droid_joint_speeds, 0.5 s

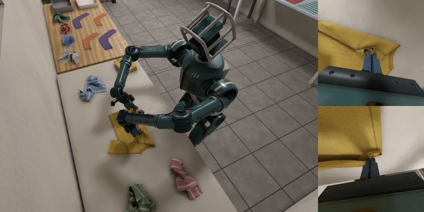R joints 92 23 -105 78 -63 93 -128, 435 -106 895, -46 1 -89, -1 -100 0, 4. L joints 103 16 -118 70 126 -86 44, 487 102 918, -34 -1 -94, 0 100 -1, 3. Torso joints 367. Base. Camera 651 683 1879, -29 -57 -77, -90 44 1

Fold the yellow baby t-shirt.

[-0.05, -0.07, -0.01, -0.15, 0.04, 0.08, -0.07, 0.98, -0.11, -0.07, 0.01, -0.21, 0.02, -0.07, -0.11, 0.99, 0.000, 0.000, 0.000, 0.000]
